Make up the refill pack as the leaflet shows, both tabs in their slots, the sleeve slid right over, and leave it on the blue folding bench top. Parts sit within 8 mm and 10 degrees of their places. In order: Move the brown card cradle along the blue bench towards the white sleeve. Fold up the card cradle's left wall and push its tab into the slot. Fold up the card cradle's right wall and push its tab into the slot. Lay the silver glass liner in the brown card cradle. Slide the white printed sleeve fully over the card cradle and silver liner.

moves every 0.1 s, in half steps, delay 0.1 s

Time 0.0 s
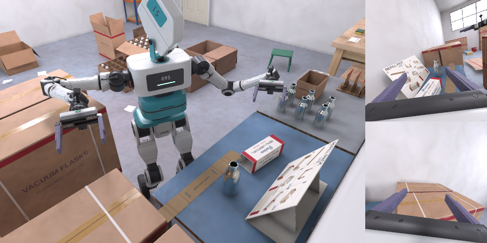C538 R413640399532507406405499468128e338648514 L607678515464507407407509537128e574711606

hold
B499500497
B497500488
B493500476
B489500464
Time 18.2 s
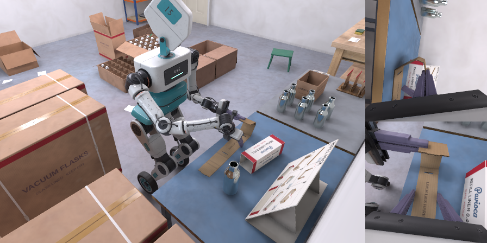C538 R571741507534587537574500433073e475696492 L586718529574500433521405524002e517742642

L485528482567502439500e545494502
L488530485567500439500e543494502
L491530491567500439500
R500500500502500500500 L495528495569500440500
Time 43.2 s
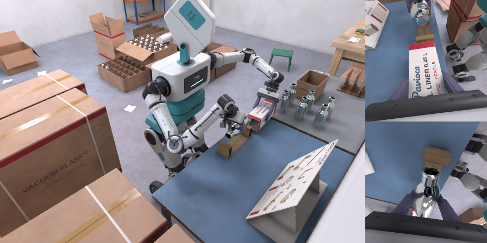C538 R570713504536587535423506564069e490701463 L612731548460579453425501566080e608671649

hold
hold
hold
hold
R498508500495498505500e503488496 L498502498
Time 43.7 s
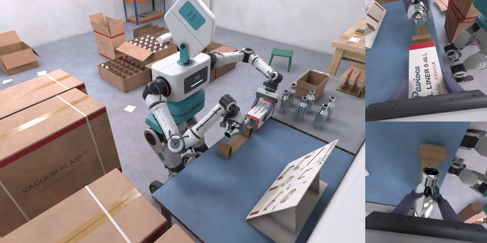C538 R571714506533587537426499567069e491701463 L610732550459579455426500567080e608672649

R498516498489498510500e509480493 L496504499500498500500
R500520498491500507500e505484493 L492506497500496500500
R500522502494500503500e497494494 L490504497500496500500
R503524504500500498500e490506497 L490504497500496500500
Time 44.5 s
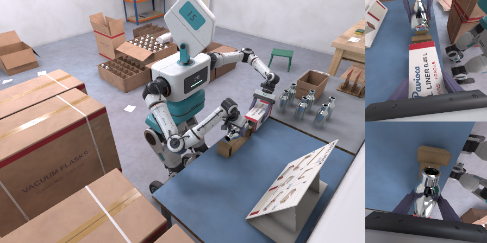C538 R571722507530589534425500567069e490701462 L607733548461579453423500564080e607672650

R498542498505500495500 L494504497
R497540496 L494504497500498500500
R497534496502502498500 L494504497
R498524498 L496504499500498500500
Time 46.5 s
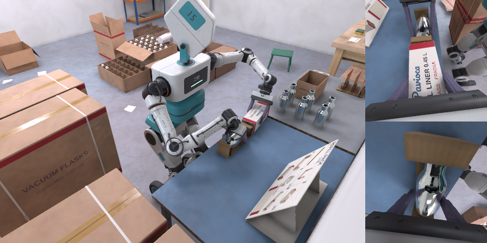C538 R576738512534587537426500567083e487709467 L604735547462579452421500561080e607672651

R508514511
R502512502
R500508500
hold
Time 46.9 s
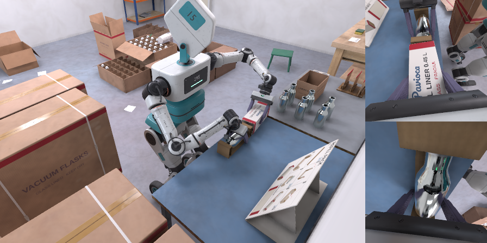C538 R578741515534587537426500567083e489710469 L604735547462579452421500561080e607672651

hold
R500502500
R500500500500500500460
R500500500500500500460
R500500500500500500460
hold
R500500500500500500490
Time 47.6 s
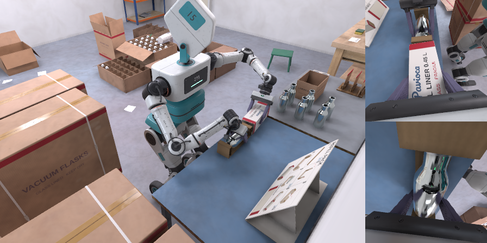C538 R578741515534587537426500567073e489710469 L604735547462579452421500561080e607672651

R500500500500500500490
R500500500500500500490
R500496500
R500494500
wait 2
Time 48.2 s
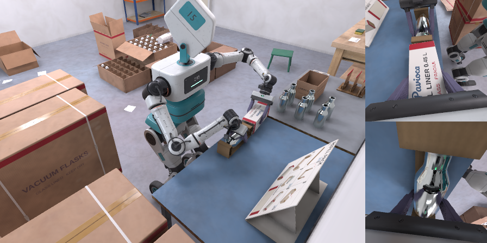C538 R578740515534587537426500567073e490710469 L604735547462579452421500561080e607672651

hold
hold
hold
R500498500
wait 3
L497500496
L493500495
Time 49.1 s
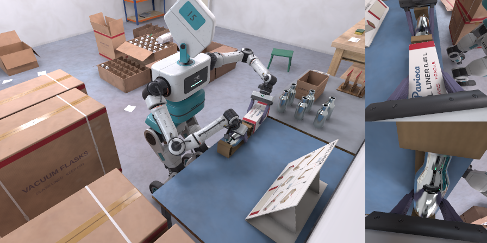C538 R579740515534586537426500567073e490710468 L604735547462579452421500561080e607672651

L491500493
L491500493
L495500493
L501500494
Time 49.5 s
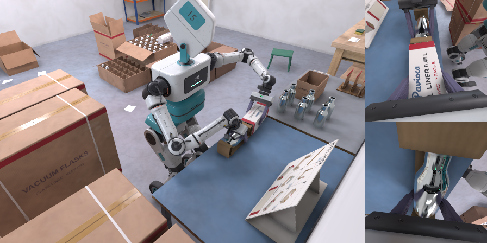C538 R579740515534586537426500567073e490710468 L603735546462579452421500561080e607673650

L503500494
L501500494
L499500492500500500500
L497500490500502500500
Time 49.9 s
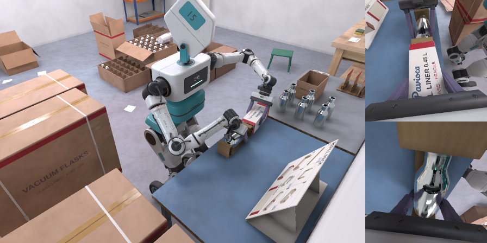C538 R579740515534586537426500568073e490710468 L603735544462579452422500562080e608673649

L497500490500502500500
L497500492500504500500
hold
L498500498
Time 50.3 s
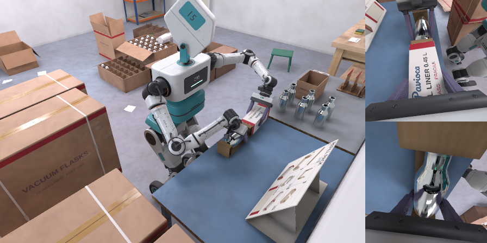C538 R579740515534586537426500567073e490710468 L602735542460579453424500565080e609674647

hold
L500500500
L500500498
L497500494500502500500
L492500487500504500500
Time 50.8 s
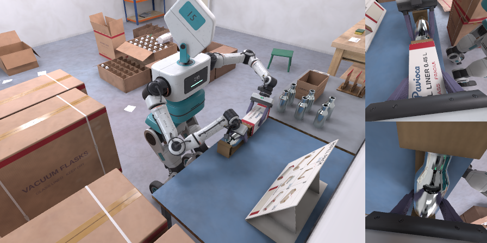C538 R579740515534586537426500567073e490710469 L602735542460579453424500564080e609674646

L488500483500504500500
L485500480500504500500e508498483
R500500500 L483500480e508494483
R500502498500500500527 L486500484e505500489
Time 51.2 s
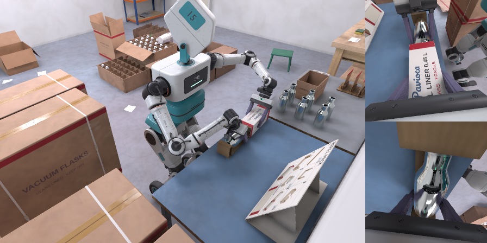C538 R578740515534586537426500567073e490710469 L599735539459579454426500567080e611674643

L491500491
hold
hold
R500500500
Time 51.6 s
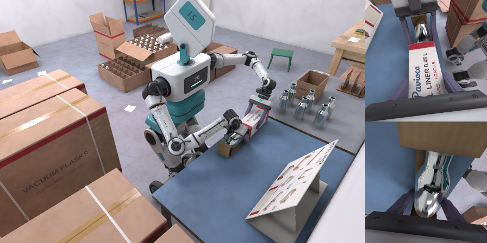C538 R579740515534586538426500567097e489710468 L597735536459579454426500567080e612674641

hold
R498498498
R490492489
R479486477
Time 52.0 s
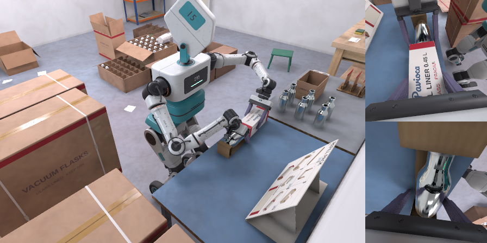C538 R578740515534586537426500567100e489710468 L597735536459579454426500567080e612674641

R462486459
R448490444
R441494437
R439500433
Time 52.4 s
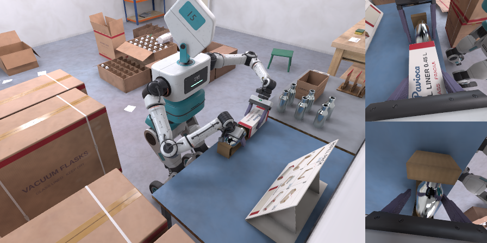C538 R569737505534586537426500567100e481709464 L597735536459579454426500567080e612674641

R439504433
R439504433
R439504433
R443504437
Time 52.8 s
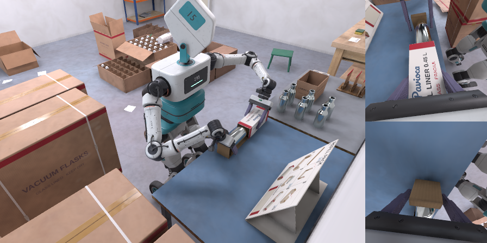C538 R555738490534586537426500567100e464707459 L597735536459579454426500567080e612674641

R457504451
R471502467
R486500484
hold
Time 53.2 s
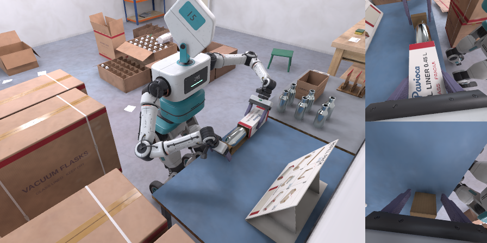C538 R547738481534586538426500567100e453704457 L597735536459579454426500567080e612674641

hold
R500500500500500500460
R500500500500500500460
R500500500500500500460
hold
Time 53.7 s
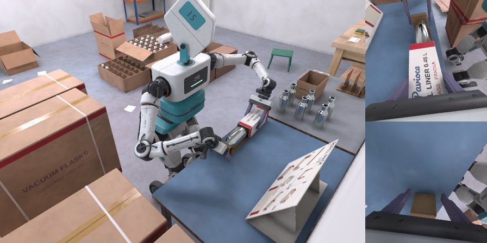C538 R546738480534586537426500567097e452704457 L597735536459579454426500567080e612674641

R500500500500500500460
R500500502500500500472
hold
hold
hold
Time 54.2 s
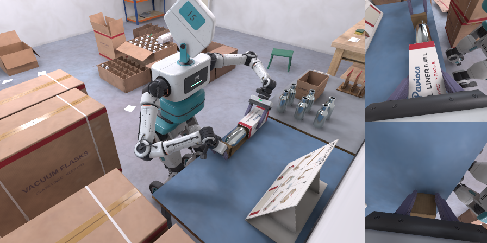C538 R546738480534586537426500567060e452704457 L597735536459579454426500567080e612674641

hold
hold
hold
L497500496
L490500487
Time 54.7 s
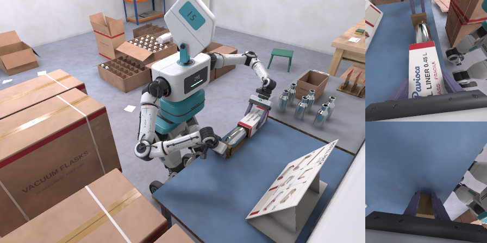C538 R546738480534586537426500567036e453704457 L597735536459579454426500567080e612674641

L479500477
L463500461
L450500446
L443500439
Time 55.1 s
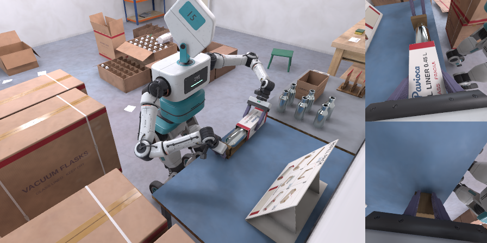C538 R546738480534586537426500567036e453704457 L592735531459579454426500567080e613675637

L443500437
L443500437
L443500437e507502434
L443500437e505498429
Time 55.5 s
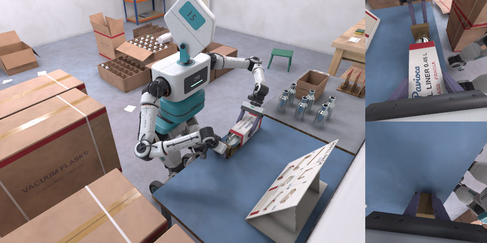C538 R546738480534586537426500567036e453704457 L580735517459579455426500567080e616677623

L445500439
L448500442
R500500500 L453500448
L467500462
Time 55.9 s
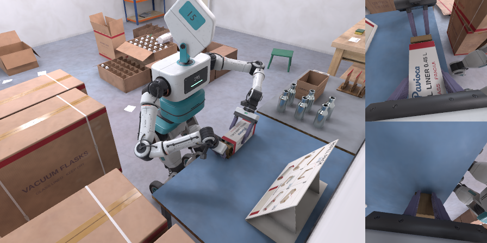C538 R546738480534586537426500567036e452704457 L568735504459579455426500567080e616677607

L481500478
hold
hold
hold
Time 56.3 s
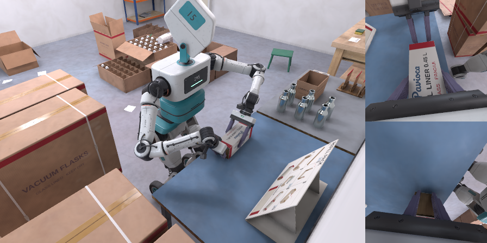C538 R546738480534586537426500567036e452704457 L563735499459579455426500567080e615678600

L500500500498500500532
hold
hold
hold
hold
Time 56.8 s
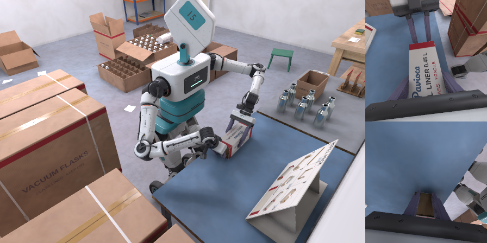C538 R546738480534586537426500567036e452704457 L563735499459579455426500567080e615678600

hold
hold
hold
R495496495 L502492502
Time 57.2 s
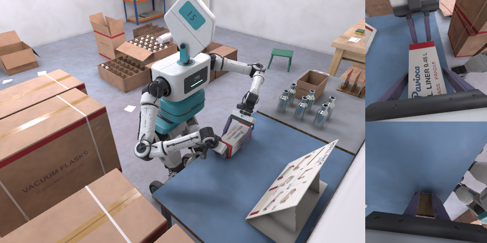C538 R546738480534586537426500567036e452704457 L563735498459579454426500567112e615678601

R488490485 L505478505
R477476477500500500540 L512456513
R464454472500500500540 L517430520
R459432477500500500540 L523420537
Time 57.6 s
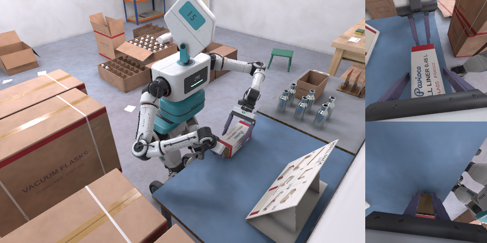C538 R544736477534586537426500567036e450702456 L564730500459579454426500567112e616676603

R458418489500500500540 L526428557
R463418497500498500540 L527442569
R469426498500498502524 L526458571
R476442499 L520474560e496484561
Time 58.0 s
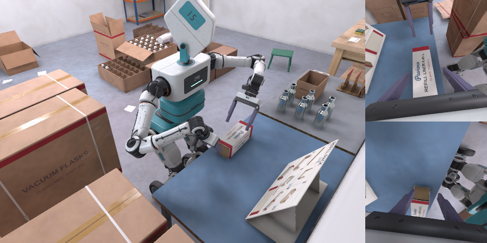C538 R535719474534586537426501567076e444694453 L570714511459579454426501567112e617669615

R484462500 L513486541
R492482499500500500500 L507492521
hold
hold
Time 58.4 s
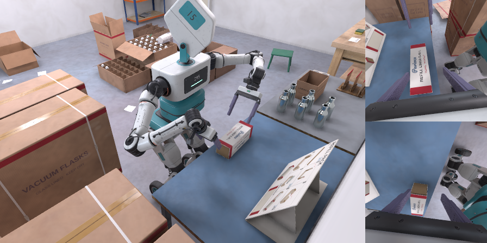C538 R531710474534587537426500567100e444690452 L573710521459579454426501567112e616667625

R500500500
hold
hold
hold
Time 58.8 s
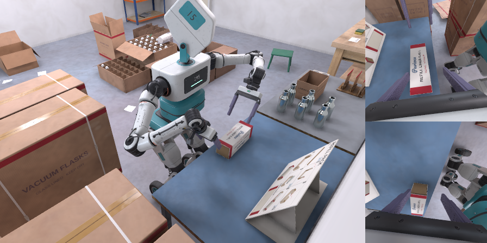C538 R531710474534587537426500567100e444690452 L573710521459579454426500567112e616667625

hold
hold
hold
hold
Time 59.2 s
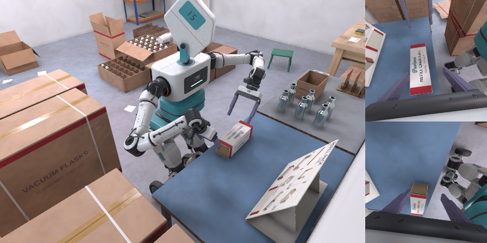C538 R531710474534587537426500567100e444690452 L573710521459579454426500567112e616667625

done
